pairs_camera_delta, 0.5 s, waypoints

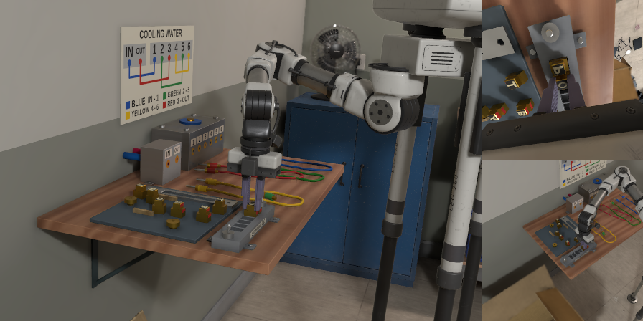R 24 97 1294, -5 97 25, 94 13 -31, 17. Base. Camera 470, 6 -97 -25

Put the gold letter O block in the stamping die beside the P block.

position x=+0 y=+4 z=+1 rotation rx=+0.1 ry=+0.1 rz=-0.5 grip=+13 | base forward=+0 left=+0 turn_left=+0.0
